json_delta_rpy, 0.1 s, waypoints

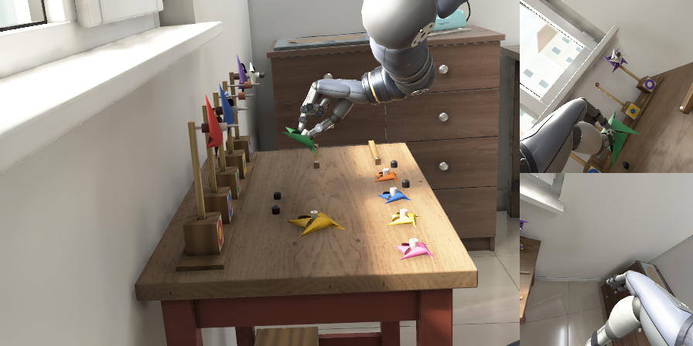R 545 -226 419, 0 0 -100, 100 0 0, 96, tips 15 -12 123, 21 106 124, 4 106 125, -13 107 122, -28 104 102. L 504 294 116, 48 38 -79, -83 -10 -55, 0, tips 15 -38 124, 16 -60 126, 7 -45 65, -10 -42 58, -22 -41 52. Base. Camera -214 1243 393, 64 -71 -29, -76 -65 -8

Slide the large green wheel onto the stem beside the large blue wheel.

{"right": {"position": {"x": -0.1, "y": 0.3, "z": 0.2}, "thumb": {"thumb_x": 0.0, "thumb_y": 0.1, "thumb_z": 0.0}}, "left": {"position": {"x": -3.0, "y": 20.1, "z": 28.9}, "rotation": {"roll": 12.9, "pitch": -12.6, "yaw": -3.4}, "thumb": {"thumb_x": 0.4, "thumb_y": -7.4, "thumb_z": -2.0}, "index": {"index_x": 0.5, "index_y": 7.5, "index_z": -2.1}, "middle": {"middle_x": -0.1, "middle_y": 1.0, "middle_z": 1.2}, "ring": {"ring_x": -0.2, "ring_y": -0.2, "ring_z": -0.1}, "little": {"little_x": 0.4, "little_y": 0.0, "little_z": -0.1}}}
